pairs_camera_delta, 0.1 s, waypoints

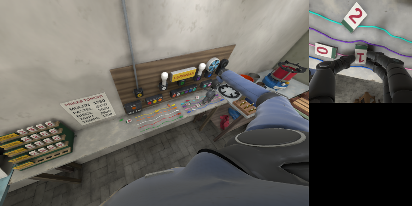R 575 -14 1152, 0 66 75, 84 -41 36, 29, tips 0 -25 175, 15 26 177, -15 26 177. Base. Head -21 49. Camera 884, -1 -66 -76

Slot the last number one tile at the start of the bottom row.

position x=-1 y=+1 z=+0 rotation rx=+0.0 ry=-0.7 rz=-0.1 grip=-14 thumb thumb_x=+0 thumb_y=+12 thumb_z=-4 index index_x=+0 index_y=-10 index_z=-3 middle middle_x=+0 middle_y=-11 middle_z=-3 | base forward=+0 left=+0 turn_left=+0.0 | head pan=+0.2 tilt=+0.0
